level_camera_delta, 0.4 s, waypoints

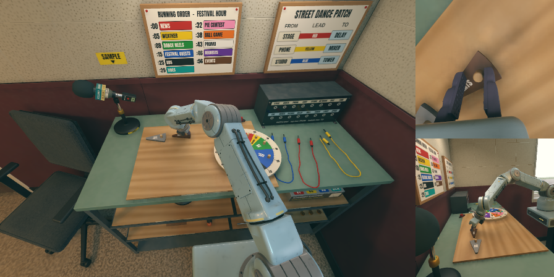R -112 661 710, 19 90 40, 91 0 -42, 28. Camera 702, 0 71 71, 100 0 0

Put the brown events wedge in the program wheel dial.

R499502500500500499472
